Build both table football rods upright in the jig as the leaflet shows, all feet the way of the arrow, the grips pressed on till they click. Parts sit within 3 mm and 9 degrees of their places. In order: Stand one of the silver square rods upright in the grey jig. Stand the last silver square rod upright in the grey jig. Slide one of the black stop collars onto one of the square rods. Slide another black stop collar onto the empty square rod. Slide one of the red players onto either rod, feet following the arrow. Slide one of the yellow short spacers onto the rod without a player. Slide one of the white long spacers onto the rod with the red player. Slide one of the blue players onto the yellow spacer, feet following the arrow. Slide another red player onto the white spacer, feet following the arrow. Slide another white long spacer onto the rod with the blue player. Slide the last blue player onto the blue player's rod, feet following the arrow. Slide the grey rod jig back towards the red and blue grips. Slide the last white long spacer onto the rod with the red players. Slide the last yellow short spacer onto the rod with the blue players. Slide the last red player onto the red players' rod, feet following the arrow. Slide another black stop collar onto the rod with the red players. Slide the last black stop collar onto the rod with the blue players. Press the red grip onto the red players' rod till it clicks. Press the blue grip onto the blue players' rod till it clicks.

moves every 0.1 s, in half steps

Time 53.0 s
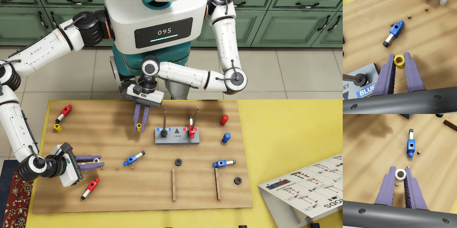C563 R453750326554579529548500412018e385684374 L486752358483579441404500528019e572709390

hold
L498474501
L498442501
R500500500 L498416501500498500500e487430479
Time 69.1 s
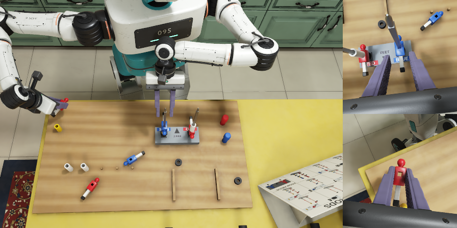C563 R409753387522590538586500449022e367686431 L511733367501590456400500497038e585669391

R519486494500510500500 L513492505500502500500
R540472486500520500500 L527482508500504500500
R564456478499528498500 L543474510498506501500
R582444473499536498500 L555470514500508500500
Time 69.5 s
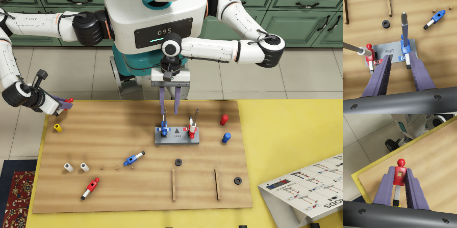C563 R415748385526590535580501440022e367686429 L515730368500590456400500500038e592668394

R587438470500540500500 L562468513500508500500e570486545
R588434466499542498500 L565466512502508499500
R588434466501542497500 L567468511502508499500
R588434466501542497500 L571470510502506499500
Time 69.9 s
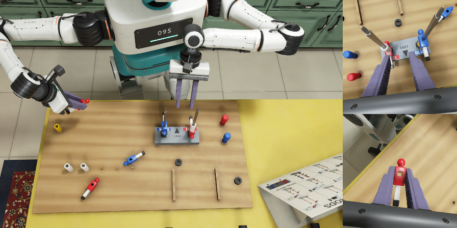C563 R436733377536590524555500417022e367686419 L531722371497590456400500507038e608666405

R589434463501542497500 L572472507504506498500
R587436464501542497500 L571474505504506498500
R587438464501544497500 L572476503506504500500
R589438463500546496500 L574480500506504500500
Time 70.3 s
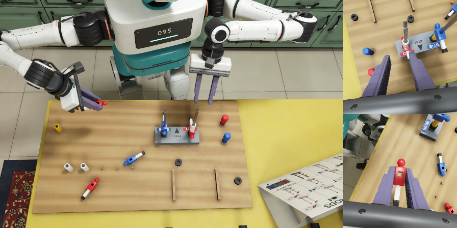C563 R455719369542590512526500403022e370683403 L547716372495591459401500511038e622668419

R591440465498546496500 L572484492506504500500
R591442465499548498500 L569490484507502497500
R593444468501550497500e553460409 L559500476507500497500
R596448469500552496500e563446416 L549510467506498500500
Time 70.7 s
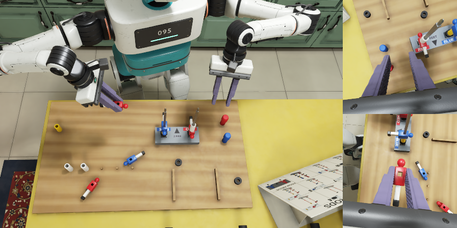C563 R473707362544590498495500400022e379676382 L560714370495593463401500513038e628671429

R597454473498556496500 L543520456506496500500
R599458477499558498500 L534528447506496498500
R600464480499562498500 L525534440503494497500e491508478
R602470484499564498500 L517538437500494500500
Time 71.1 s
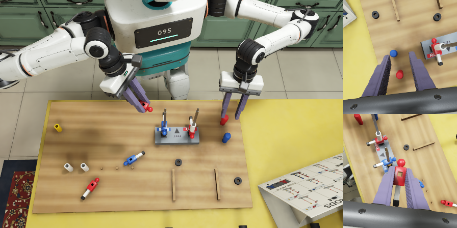C563 R497696356539589477449500414022e400661364 L569720358497595468401500510038e627674427

R600476491499566498500e636410463 L513540436498494501500
R601484497499566498500e645410484 L510542435497494499500
R596492502500568500500 L507542434497494499500
R594500507502568499500 L506542435497494499500
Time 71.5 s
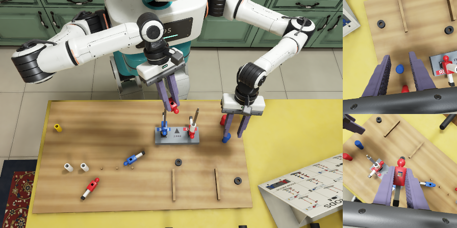C563 R519693355522589461414499449022e433642359 L572729344498595468400500506038e623678420

R587508512502564499500 L506542435496494500500
R578516516500558500500 L506544435496494500500
R560522514499546498500 L503542434494494500500
R541526511501532497500 L503542434494494500500
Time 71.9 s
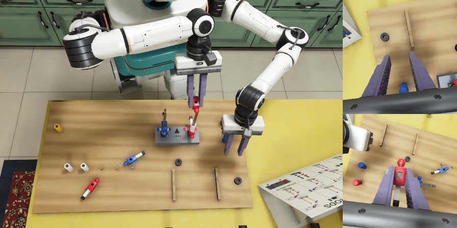C563 R536696358504590456401499490022e462636365 L573739330500594467400500501038e618682412

R520528507501516497500 L504540436496494500500
R505528502 L505538439496494500500
R500524500500500500500 L505530450494494500500
R500522500 L503522464
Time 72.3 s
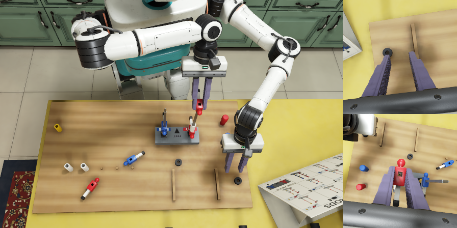C563 R539701359501590456400500497022e466637366 L575747317501593464400500497038e612686406

L501510480
R498504501 L499504492
hold
R500500500
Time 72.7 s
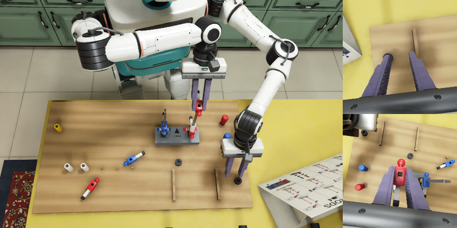C563 R539703359501590456400500497022e467638365 L575749315501593463400500497038e611687405

R500502500
R500514500
R500528500
R500546500
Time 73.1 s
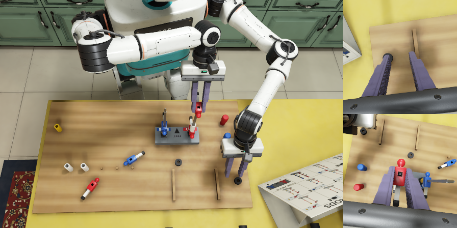C563 R539707359501590456400500497022e467639364 L575749315501593463400500497038e611687405

R502560499
R500578500
R500590500
R500590500
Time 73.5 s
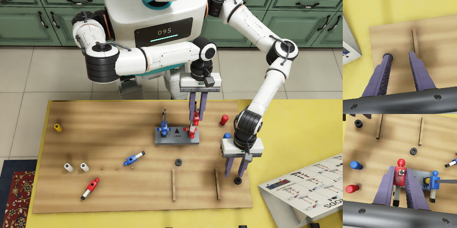C563 R539725359501590456400500497022e470646361 L575749315501593463400500497038e611687405

R500578500
R500556500
R501534502502500499517e506510498
R500514500
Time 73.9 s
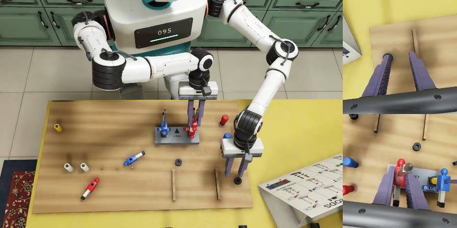C563 R539736359501590456400500497022e473651360 L575749315501593463400500497038e611687405

R500502500500500500500
hold
hold
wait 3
R498476512
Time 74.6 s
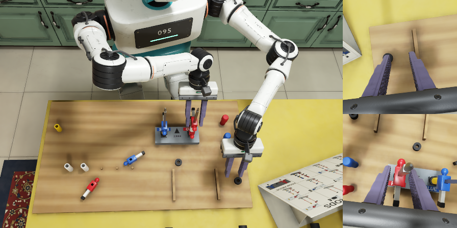C563 R539736359501590456400500497039e473651360 L575749315501593463400500497038e611687405

R497448525500500500508
R497430536
R493424540
R478418535498500501500
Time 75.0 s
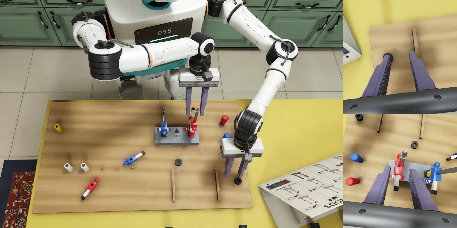C563 R538722366501590456400500497040e471644363 L575749315501593463400500497038e611687405

R462416524498498501500
R444422506498496501500
R428432488498494501500
R415446472498492501500
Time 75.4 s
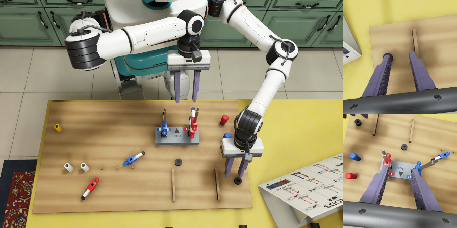C563 R527705368503589454400500494047e458636364 L575749315501593463400500497038e611687405

R409460462498492501500
R406476456501492502500
R405486453501490502500
R404496451501490502500
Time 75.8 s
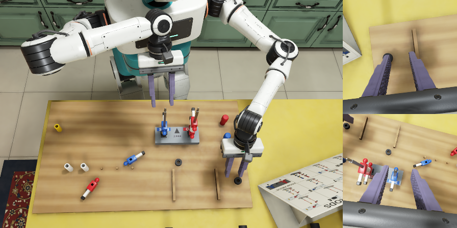C563 R506698359507589454401501487047e432640361 L575749315501593463400500497038e611687405

R404504451501492502500e381542510
R406512450501492502500
R408518449498492501500
R410526449498494501500
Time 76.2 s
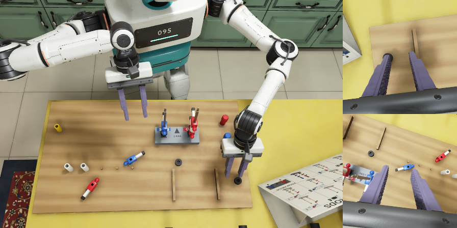C563 R485701348510589455402501480047e405652365 L575749315501593463400500497038e611687405

R410532450501494502500
R413538452501494502500
R416546453501494502500
R419554456501496502500
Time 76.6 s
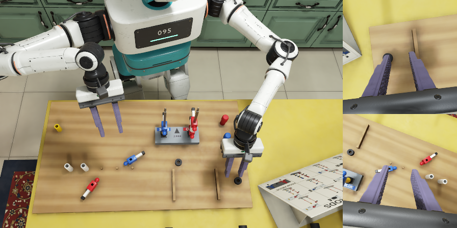C563 R466709337512589456403501475047e386668376 L575749315501593463400500497038e611687405

R422560458503498501500
R428568462503498501500
R432576465
R438582471501502502500
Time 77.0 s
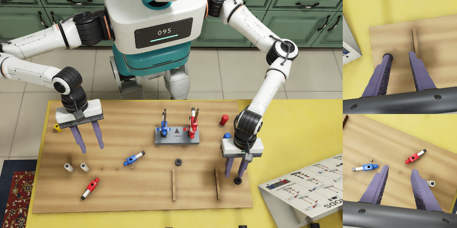C563 R450724329512590458404501473047e375679389 L575749315501593463400500497038e611687405

R446588475
R454594478503502501500
R461594484503504501500
R469582487501504502500
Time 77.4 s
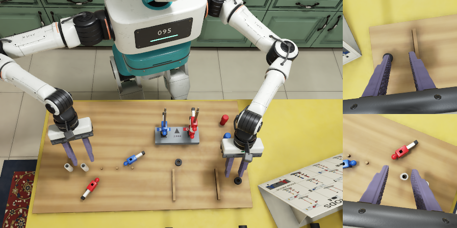C563 R439745324511591460403500475047e372684396 L575749315501593463400500497038e611687405

R479564491501504502500
R490534496
R497510499500500500500
hold
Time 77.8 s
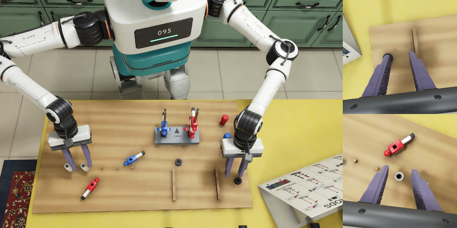C563 R436753323509591460403500476047e372684397 L575749315501593463400500497038e611687405

hold
R500516500500500500488
R500534500
R500546500
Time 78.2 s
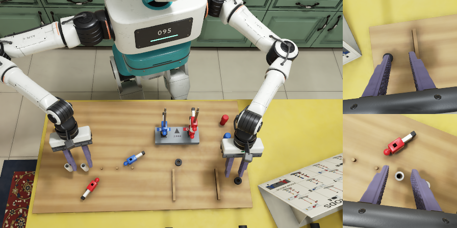C563 R436757323509591460403500476036e372685396 L575749315501593463400500497038e611687405

R500548500
R500538500
R500524500
R500512500
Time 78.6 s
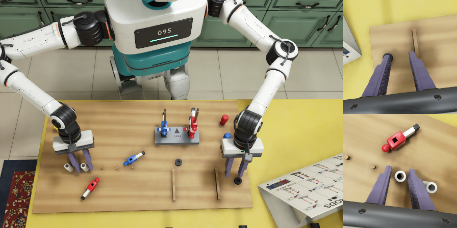C563 R436765323509591460403500476035e373685394 L575749315501593463400500497038e611687405

hold
hold
R500500500500500500466
hold
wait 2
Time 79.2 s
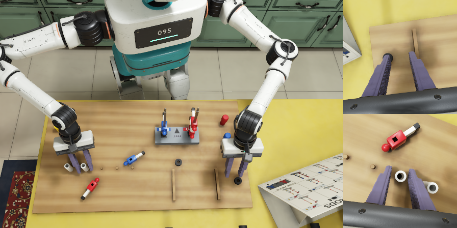C563 R436766323510591460403500476029e373685394 L575749315501593463400500497038e611687405

hold
hold
R500494500
R500470500
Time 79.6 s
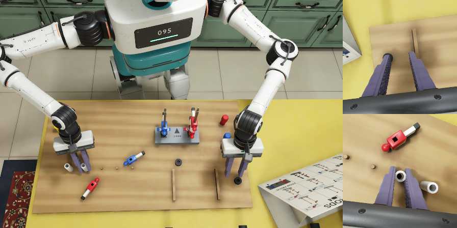C563 R436765323509591460403500476018e373685394 L575749315501593463400500497038e611687405

R500444500
R501434502
R500438500
R500462500
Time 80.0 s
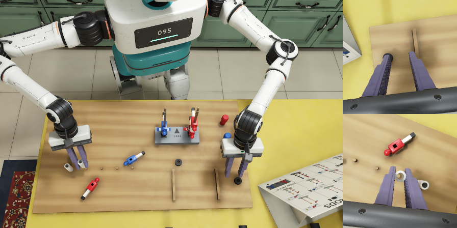C563 R436754323510591460403500476018e372684397 L575749315501593463400500497038e611687405

hold
R502500499
hold
R500500500
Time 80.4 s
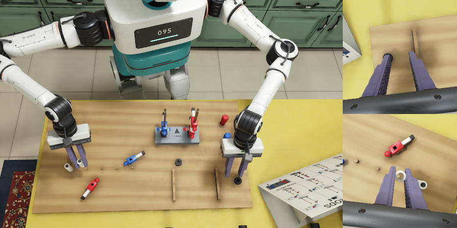C563 R437751323509591460403500476018e372684397 L575749315501593463400500497038e611687405

hold
R510490502
R530472505
R551454509500498500500
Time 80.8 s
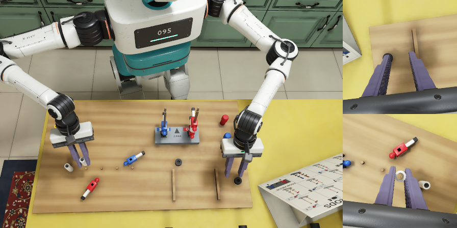C563 R441747324510591460403500476018e372684395 L575749315501593463400500497038e611687405

R566440514
R577434520502496499500
R581432523503494501500
R580434526503494501500
